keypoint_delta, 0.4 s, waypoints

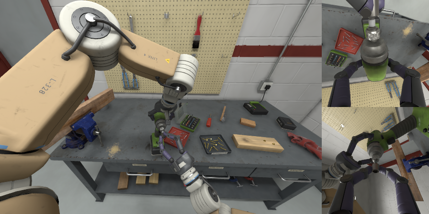R 12 357 316, -52 -31 80, -60 79 -9, 11, tips 0 -14 145, 0 14 146. L -4 350 423, -22 90 39, -97 -17 -14, 51, tips 0 34 146, 0 -34 147. Camera 627, 0 55 83, 100 0 0

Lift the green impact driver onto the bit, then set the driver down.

R500500501503497501497504500t500497500i500503500 L500496501514502502485497498t500471491i500545480
